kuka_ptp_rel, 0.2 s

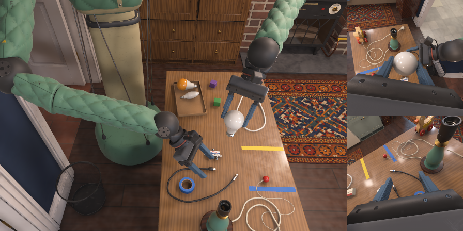R joints 62 11 -90 79 -137 35 -152, 849 264 143, 43 60 -67, 81 -59 0, 70. L joints 58 67 -68 109 77 -44 -2, 807 344 324, 50 -45 -74, -67 -75 0, 58. Torso joints 875. Base. Camera 1265 54 930, -64 14 -76, 20 98 1

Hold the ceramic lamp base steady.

R: PTP_REL {A1 0.00, A2 -0.03, A3 -0.01, A4 -0.05, A5 0.02, A6 -0.01, A7 -0.02}
L: GRIP(53.6)
SET_base({forward 16.1, left -7.0, turn_left 0.59})
